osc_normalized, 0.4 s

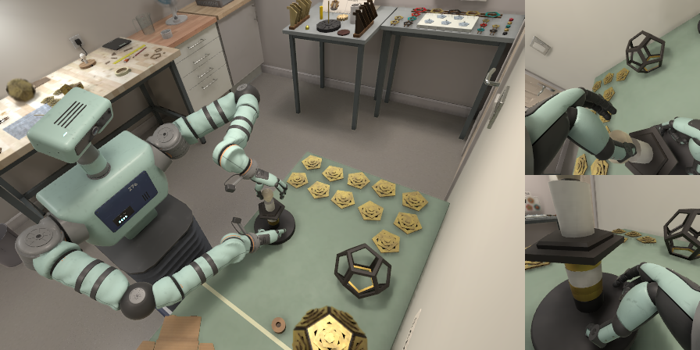R 450 256 27, -35 62 -70, 87 50 2, 46, tips 15 -1 102, 13 80 104, 5 37 62. L 456 279 204, 0 0 -100, -84 -54 -1, 51, tips 14 -7 104, 17 -71 105, 3 -71 105. Base. Camera 869 -132 927, -50 47 -73, 79 59 -16

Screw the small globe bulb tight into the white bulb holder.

[-0.002, -0.002, 0.002, 0.000, 0.000, 0.000, -0.16, 0.000, 0.008, -0.003, 0.000, 0.000, 0.000, 0.000, 0.000, 0.000, -0.065, 0.153, -0.002, 0.000, 0.000, 0.000, -0.26, -0.007, 0.001, 0.001, 0.000, 0.000, 0.000, 0.000, 0.000, 0.000, 0.000, 0.000, 0.000]
